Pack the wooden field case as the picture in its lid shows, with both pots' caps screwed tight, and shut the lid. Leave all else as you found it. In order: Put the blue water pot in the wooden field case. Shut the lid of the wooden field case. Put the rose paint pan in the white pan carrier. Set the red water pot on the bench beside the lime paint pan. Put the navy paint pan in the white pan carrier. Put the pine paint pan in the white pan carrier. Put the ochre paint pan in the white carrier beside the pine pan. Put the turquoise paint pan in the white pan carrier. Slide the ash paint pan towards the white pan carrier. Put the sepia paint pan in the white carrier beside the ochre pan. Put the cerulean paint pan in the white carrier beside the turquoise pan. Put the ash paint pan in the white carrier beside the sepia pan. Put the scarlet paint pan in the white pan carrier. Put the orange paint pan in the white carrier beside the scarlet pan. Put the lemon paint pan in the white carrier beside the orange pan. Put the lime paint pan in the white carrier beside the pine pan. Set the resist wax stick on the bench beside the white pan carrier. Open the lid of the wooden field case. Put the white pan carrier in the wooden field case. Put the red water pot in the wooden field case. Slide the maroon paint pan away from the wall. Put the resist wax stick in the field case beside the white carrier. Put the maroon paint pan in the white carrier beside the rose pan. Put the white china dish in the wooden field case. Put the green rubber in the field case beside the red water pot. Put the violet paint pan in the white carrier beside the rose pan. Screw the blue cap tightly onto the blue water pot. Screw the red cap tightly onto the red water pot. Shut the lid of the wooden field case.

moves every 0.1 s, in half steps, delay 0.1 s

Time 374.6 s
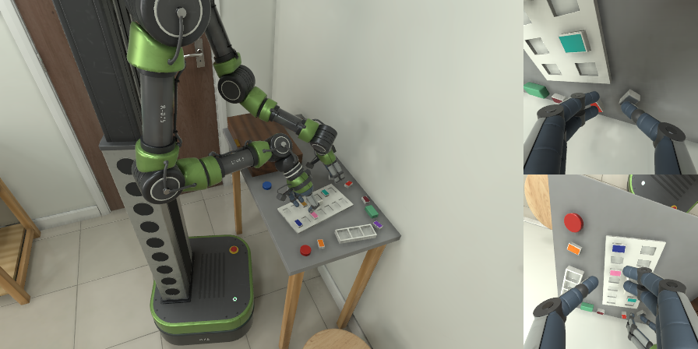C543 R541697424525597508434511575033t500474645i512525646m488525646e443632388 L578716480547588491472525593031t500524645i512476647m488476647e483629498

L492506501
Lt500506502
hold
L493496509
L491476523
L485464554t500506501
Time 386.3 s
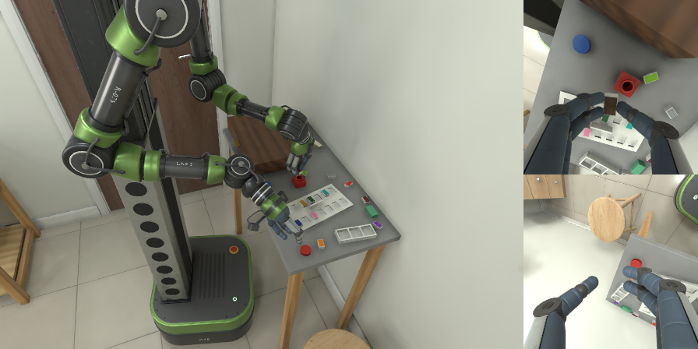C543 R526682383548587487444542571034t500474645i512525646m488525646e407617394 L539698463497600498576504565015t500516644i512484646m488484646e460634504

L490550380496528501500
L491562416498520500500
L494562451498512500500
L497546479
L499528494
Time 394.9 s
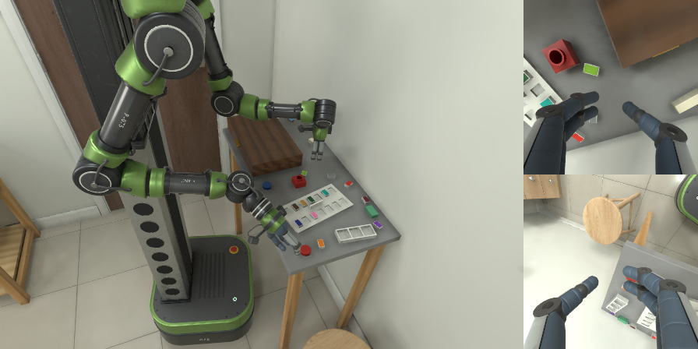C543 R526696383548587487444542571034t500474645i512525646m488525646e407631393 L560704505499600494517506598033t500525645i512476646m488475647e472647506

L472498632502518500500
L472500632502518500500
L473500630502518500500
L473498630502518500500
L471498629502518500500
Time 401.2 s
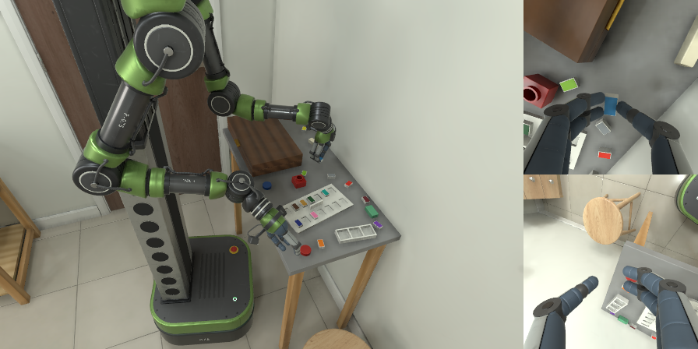C543 R526696383548587487444542571034t500474645i512525646m488525646e407631393 L567710496495600498570505572015t500516644i512484646m488484646e475646504

L532496365498508500500
L531498371498508500500
L526502397
L516508425498504500500
L508510459
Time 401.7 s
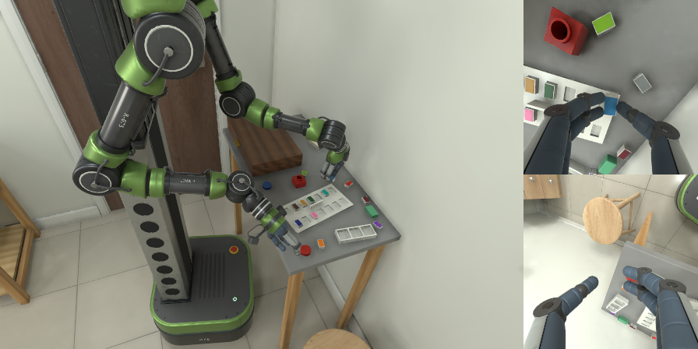C543 R527696383548587487444542571034t500474645i512525646m488525646e407631393 L573710470495600498573505568015t500516644i512484646m488484646e486642494

L502510484
hold
L498502502
hold
hold
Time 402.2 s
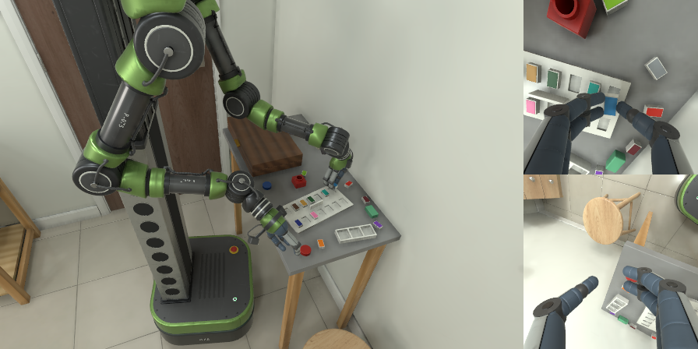C543 R527696383548587487444542571034t500474645i512525646m488525646e407631393 L574712466495600497574506567015t500516644i512484646m488484646e487641493

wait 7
L498500502
hold
hold
L498498502
hold
hold
L498498502
hold
L498502502500508500500t500495499i500507498
L500506502500524500500
L500516502500532500500
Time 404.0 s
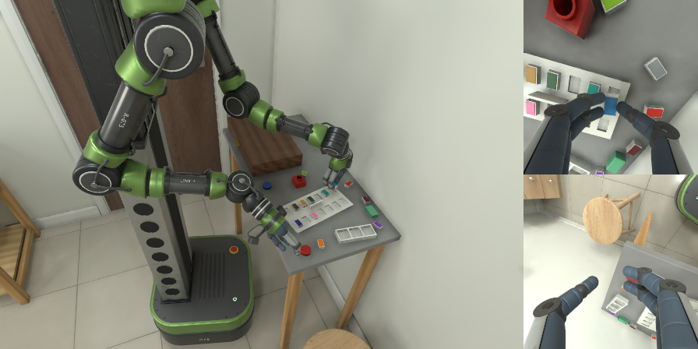C543 R527696383548587487444542571034t500474645i512525646m488525646e407631393 L574713466495600497577506564015t500517645i512485646m488484646e487641493

L500524502500528498500
L498530502
L498526502
L498518502500502500500t500493498m500505499
L500506500
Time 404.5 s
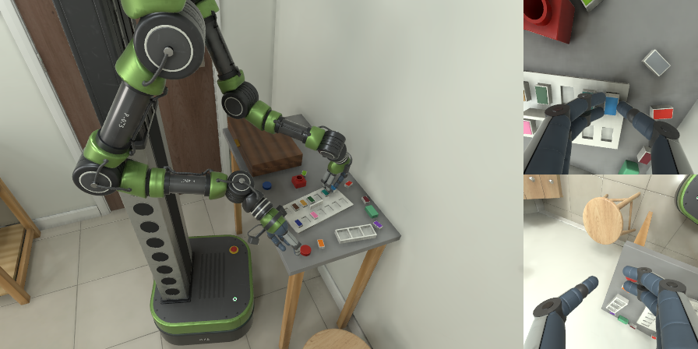C543 R527696383548587487444542571034t500474645i512525646m488525646e407631393 L574718466495600498584505554015t500517645i512485646m488484646e486641494

hold
hold
Lt500496499i500504499m500503499
Lt500499500i500501500m500501500
Lt500501500i500499500m500499500
Lt500502500i500497500m500497500
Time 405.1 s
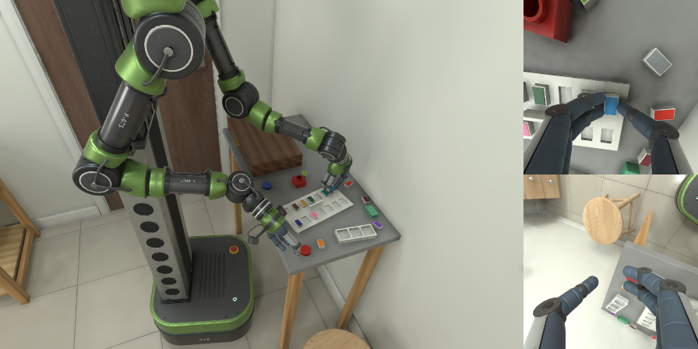C543 R527696383548587487444542571034t500474645i512525646m488525646e407631393 L575718466495600498584505554016t500517646i512484646m488484647e487641494

hold
hold
Lt500501500m500499500
Lt500501500
Lt500501500i500499500
Lt500501500
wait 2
L499476506500494500500
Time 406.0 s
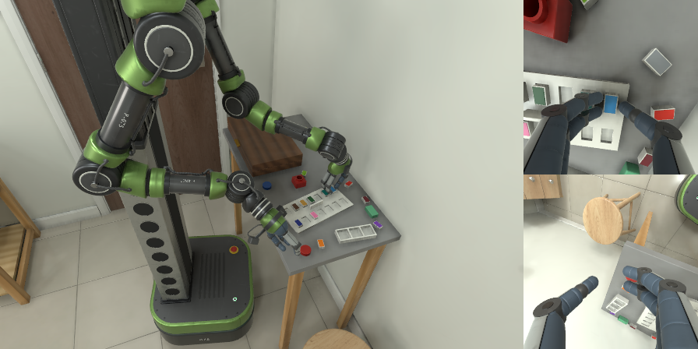C543 R527696383548587487444542571034t500474645i512525646m488525646e407631393 L575718466495600498584505554022t500520646i512481646m488481647e487641494

L498456512500486500500
L501450524500466498500
L501458538500448498500
L502472547500436498500
L501480551500430498500
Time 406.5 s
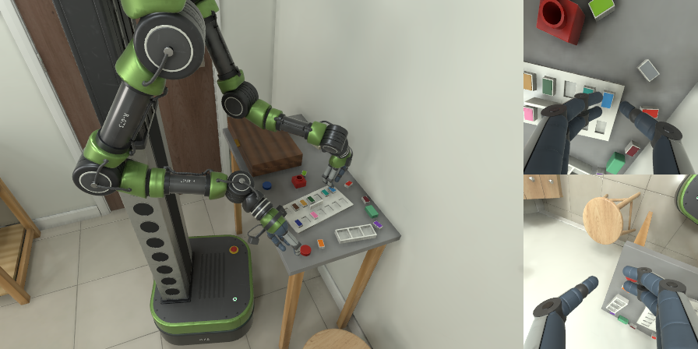C543 R526696383548587487444542571034t500474645i512525646m488525646e407631393 L575711471496600497571505570022t500520646i512481646m488481647e487641495

L502488549500430500500
L501490551500430500500
L501492551500430500500
L500494548500432500500t500504500i500496500m500495500
L499502536500448500500t500505500i500495500
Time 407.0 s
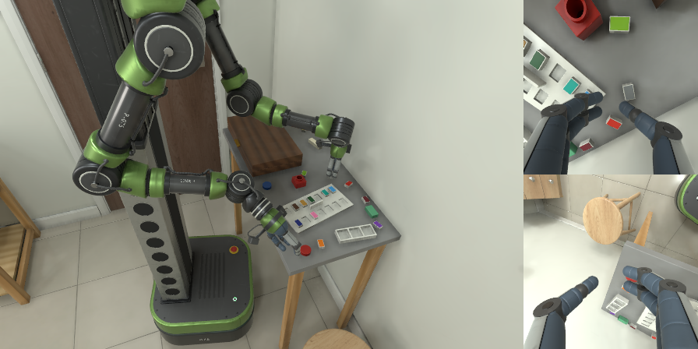C543 R527696383548587487444542571034t500474645i512525646m488525646e407631393 L576708481499600495527505596023t500520646i512481646m488481647e491640496

L499512524500466502500
L498516512
L499512504
hold
hold
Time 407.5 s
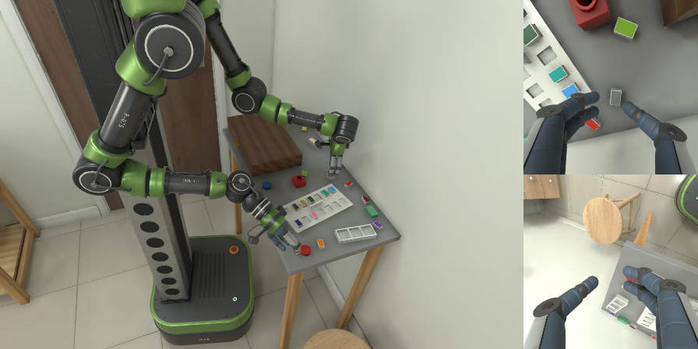C543 R527696383548587487444542571034t500474645i512525646m488525646e407631393 L576711485499600495507505600032t500525646i512476646m488476647e494638496

hold
L501514508500498498500
L504530513500496498500
L504544513
L503546508t500496500i500503500m500505500
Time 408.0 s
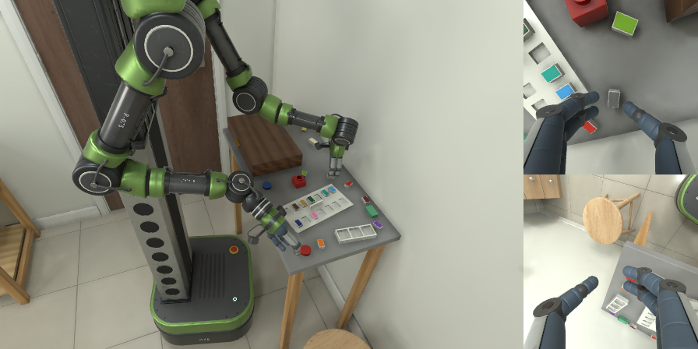C543 R526696383548587487444542571034t500474645i512525646m488525646e407631393 L577715487500600495506505600032t500525646i512476646m488476647e496638496

L499536504500498500500t500488500i500511500m500511500
L498522500t500489500i500511500
L498510500t500496499i500503500m500503499
Lt500495498i500504499m500505498
Lt500492496i500505498m500507497
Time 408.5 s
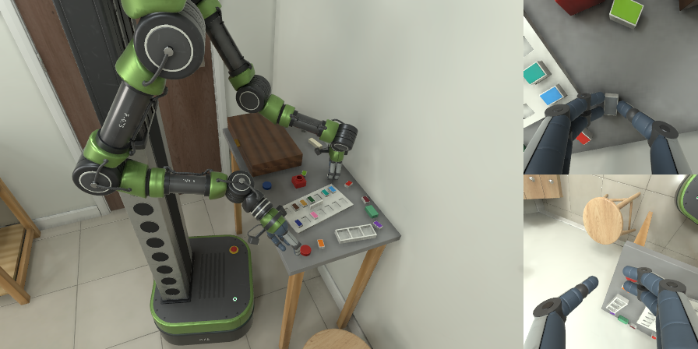C543 R526696383548587487444542571034t500474645i512525646m488525646e407631393 L577720487500600495505505600016t500517645i512483646m488484646e498637496

Lm500506498
Li500506498m500507498
hold
Lt500493498
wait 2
L489476492500506500500
L478454481500512500500
L451444455500526500500
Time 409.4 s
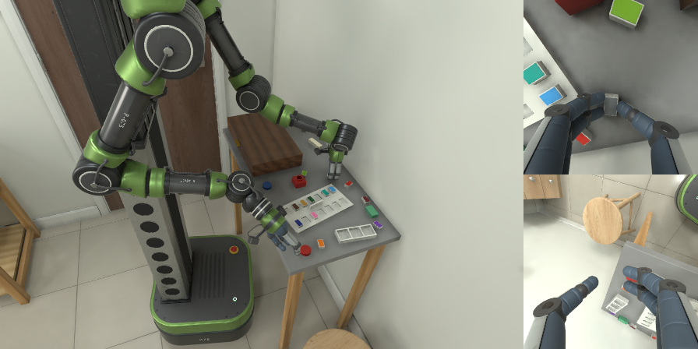C543 R527696383548587487444542571034t500474645i512525646m488525646e407631393 L576718486500600495506505600015t500516645i512484646m488485646e495638496

L427452430500542500500
L407468409500552500500
L400480402502558500500
L398488400500560500500
L396494399500560500500
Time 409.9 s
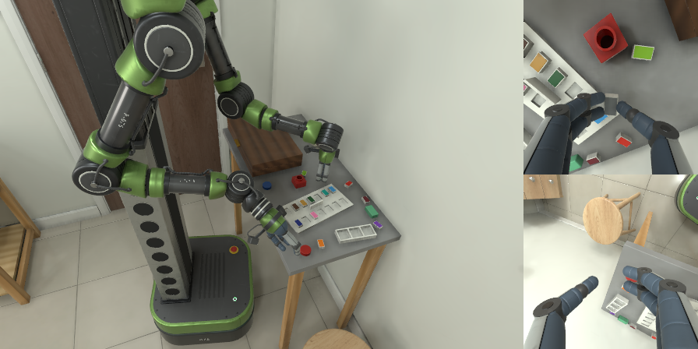C543 R526696383548587487444542571034t500474645i512525646m488525646e407631393 L560710470499600496538504592015t500516645i512484646m488485646e477645496

L396498399498560502500
L396498399498560502500
L400498400498560502500
L404498405498556502500
L421504423498546502500
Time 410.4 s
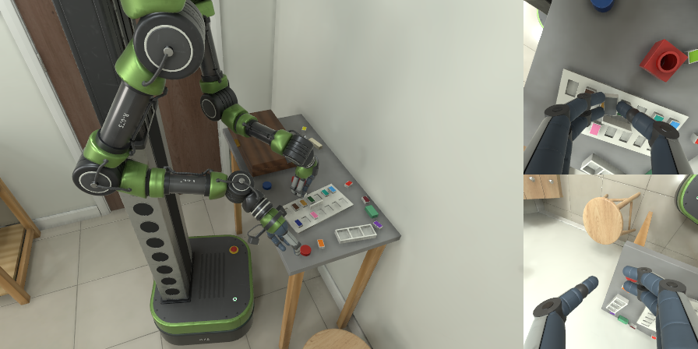C543 R526696383548587487444542571034t500474645i512525646m488525646e407631393 L539710448497600497574504567015t500516645i512484646m488485646e465647498

L443510444498532502500
L468512469498518500500
L485512488
hold
hold
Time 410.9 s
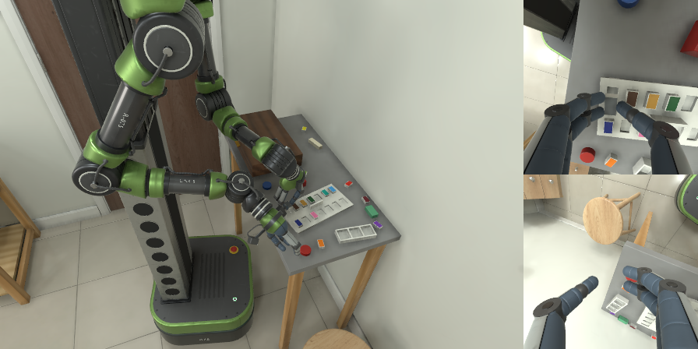C543 R526696383548587487444542571034t500474645i512525646m488525646e407631393 L529712439496600497585505552015t500516645i512484646m488485646e462648498

hold
hold
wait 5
L500510500500504500500
L500520500500508500500
L500530500
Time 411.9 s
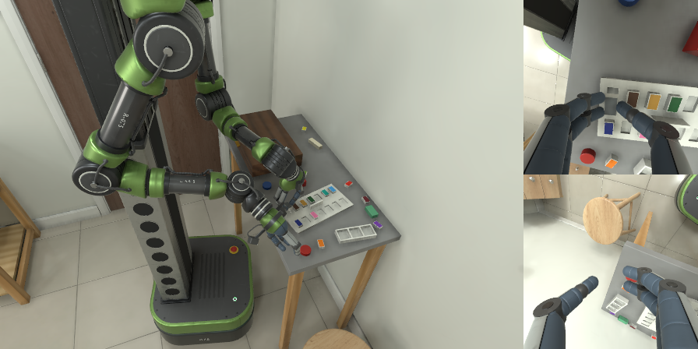C543 R526696383548587487444542571034t500474645i512525646m488525646e407631393 L529713439496600497586505551015t500516645i512484646m488485646e462648498

L500530500
L500524500
L500514502
L498508502
L498502502
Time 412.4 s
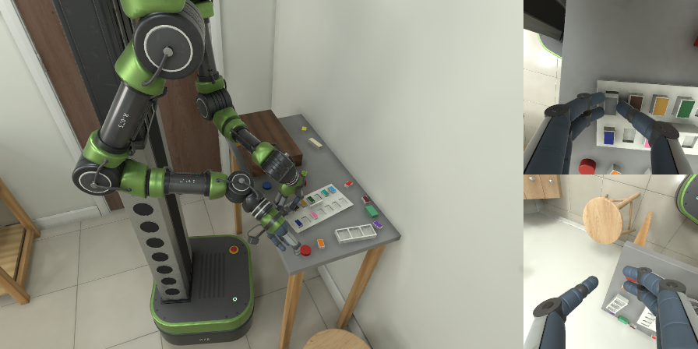C543 R526696383548587487444542571034t500474645i512525646m488525646e407631393 L530718439496600497587505549015t500516645i512484646m488485646e463648498

hold
Lt500495498i500505498m500505498
Lt500498500i500502500m500502500
Lt500501500i500499500m500499500
Lt500502500i500498500m500498500
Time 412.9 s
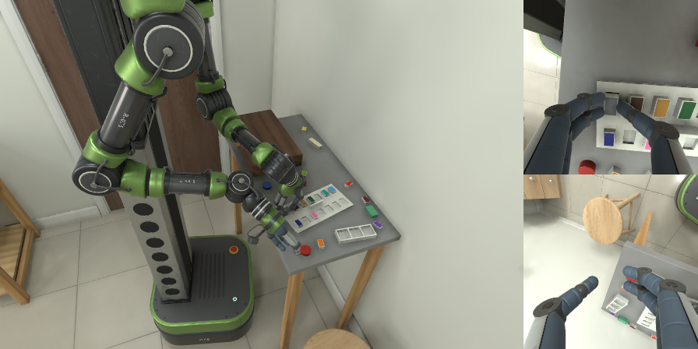C543 R526696383548587487444542571034t500474645i512525646m488525646e407631393 L530718439496600497587505549016t500517645i512484646m488484647e463648498

Li500498500m500498500
Lt500501500
hold
hold
L498500500
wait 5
Lt500501500m500499500
hold
hold
hold
L498476502500498500500
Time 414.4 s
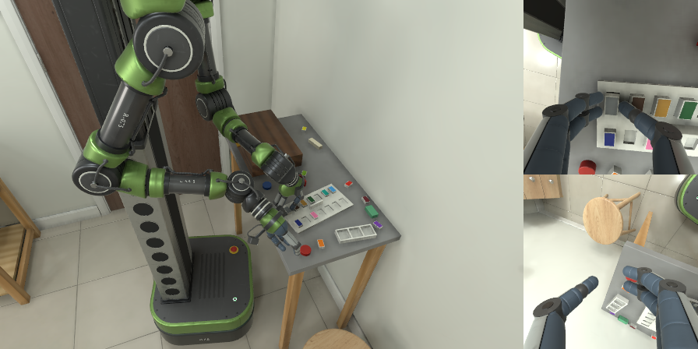C543 R526696383548587487444542571034t500474645i512525646m488525646e407631393 L529718439496600497587505549021t500520645i512482646m488482647e463648498

L500456502
L500450502500496500500i500499500m500499500
L500464500500494500500t500501500
Li500499500m500499500
L500496500i500499500
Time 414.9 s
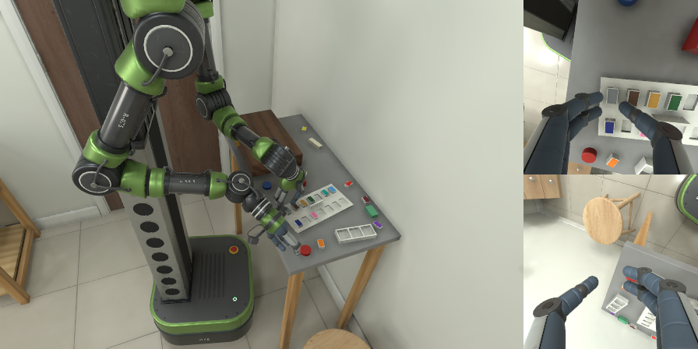C543 R526696383548587487444542571034t500474645i512525646m488525646e407631393 L529711439496600497585505552023t500520645i512481647m488481647e462648498

L500504500
L500506502
hold
hold
hold
L513482508500492498500t500505500i500496500m500496500
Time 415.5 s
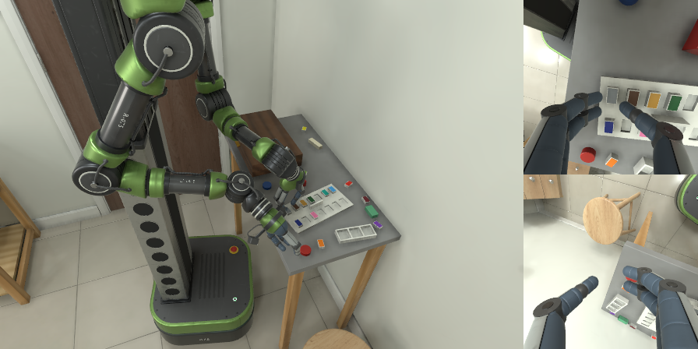C543 R526696383548587487444542571034t500474645i512525646m488525646e407631393 L530712439496600497585505552023t500521645i512480647m488480647e463648498

L532466516499480494500
L563458530498460486500
L585466544496444481500t500501500m500498500
L600476552495436479500
L608486555491432477500
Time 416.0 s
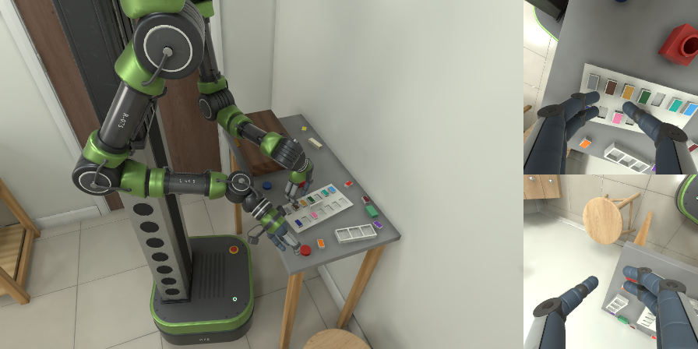C543 R526696383548587487444542571034t500474645i512525646m488525646e407631393 L543705445506600495567500574032t500525645i512476647m488476647e467647496

L609492557489432476500
L609496557487430476500
L609498557483432478500
L607500557481432477500
L607500557477432479500
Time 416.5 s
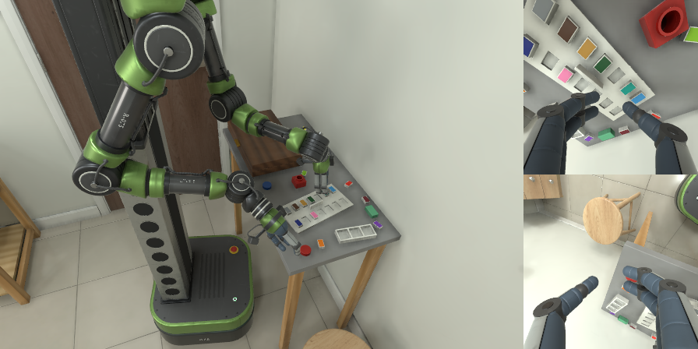C543 R526696383548587487444542571034t500474645i512525646m488525646e407631393 L567704457526596492522502597032t500525645i512476647m488476647e478644492

L608500555475434478500
L608502555473436478500
L602506552472440480500
L579512543478452485500
L555518529483466490500
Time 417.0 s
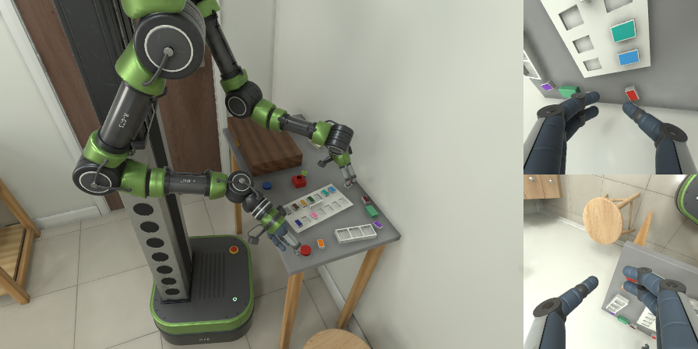C543 R527696383548587487444542571034t500474645i512525646m488525646e407631393 L590706467543590490479521596032t500525645i512476647m488476647e492639492

L526518516491482493500
L509514507
L502508502
L500506502
hold
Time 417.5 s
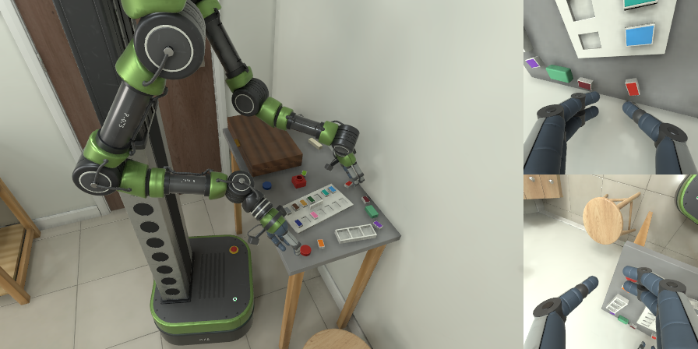C543 R526696383548587487444542571034t500474645i512525646m488525646e407631393 L594709469547588490472525593032t500525645i512476647m488476647e495637492

hold
hold
hold
L496514501
L496528501
L496536501
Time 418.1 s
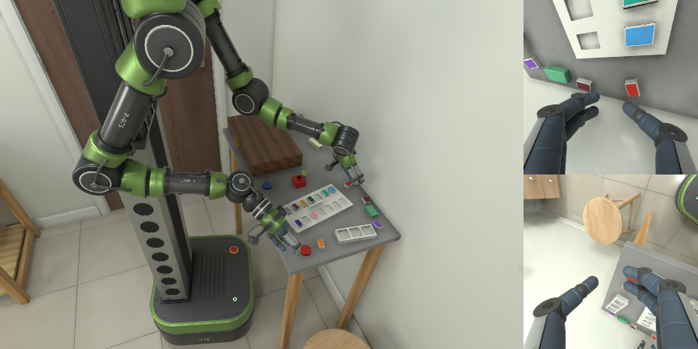C543 R526696383548587487444542571034t500474645i512525646m488525646e407631393 L593711470546588490472525593032t500525645i512476647m488476647e495637492

L498534500
L498526500
L498516502
L489508507
L478506513t500502501
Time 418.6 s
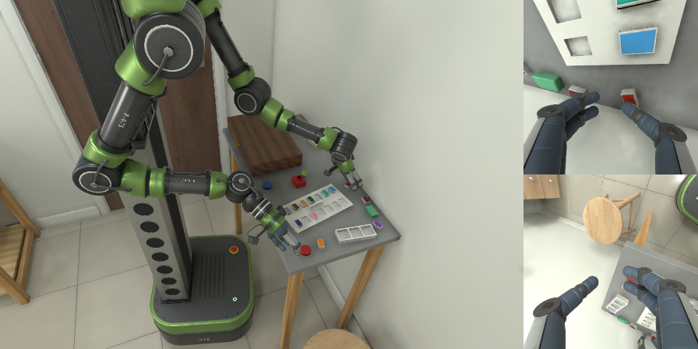C543 R526696383548587487444542571034t500474645i512525646m488525646e407631393 L593716470547588490472525593030t500523644i512476647m488476647e497636491

L467506518
L461504521t500504502
L459504523t500505502
L459504523t500506502
L461506523t500507502
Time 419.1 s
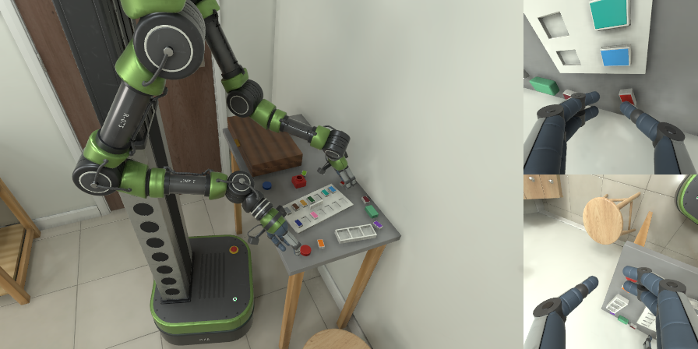C543 R526696383548587487444542571034t500474645i512525646m488525646e407631393 L587716473547588490472525593029t500522645i512476647m488476647e489641495

L461506523t500507502
L461506523t500508502
L465506522
L474506515t500508502
Lt500509502
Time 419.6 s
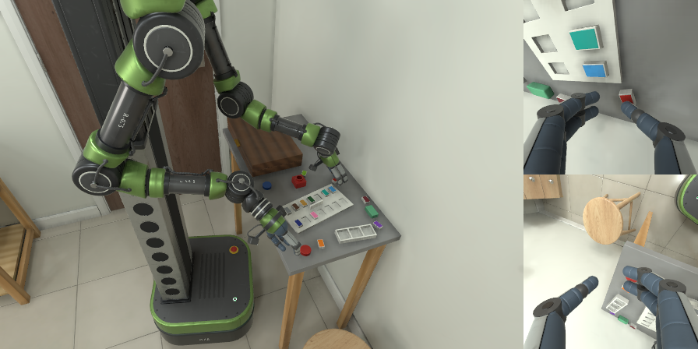C543 R526696383548587487444542571034t500474645i512525646m488525646e407631393 L580716477547588490472525593030t500523645i512476647m488476647e481644498

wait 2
Lt500508501
hold
L494498503496494503500
L491478505491484507500
L487466504485468510500
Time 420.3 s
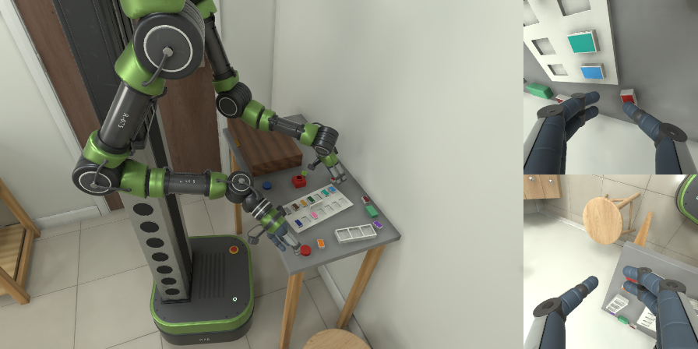C543 R526696383548587487444542571034t500474645i512525646m488525646e407631393 L579715477546588490471526592034t500527646i512476647m488476647e481644498

L488462502478452511500t500501500
L484472502474440515500t500495499
L483482504472432514500t500494499
L483488504472430512500
L485492504471430508500
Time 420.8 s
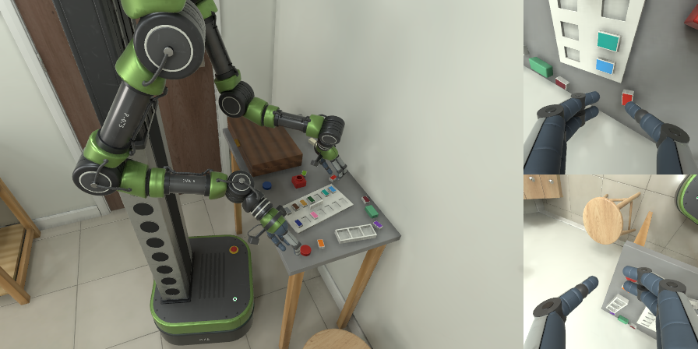C543 R526696383548587487444542571034t500474645i512525646m488525646e407631393 L577710478542590492436535568034t500527646i512476647m488476647e484643499

L485494504467430504500
L485496506466432498500t500499500
L485498506464432497500
L487498504466432499500
L489498505467432506500
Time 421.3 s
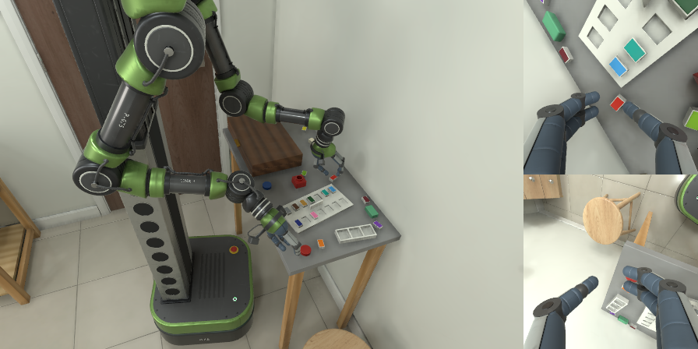C543 R526696383548587487444542571034t500474645i512525646m488525646e407631393 L574709479545589493413545519032t500525646i512476647m488476647e481644502

L494496503472432514500
L496498503475432523500
L497498504480434530500
L497498504484432530500
L497496504486432528500
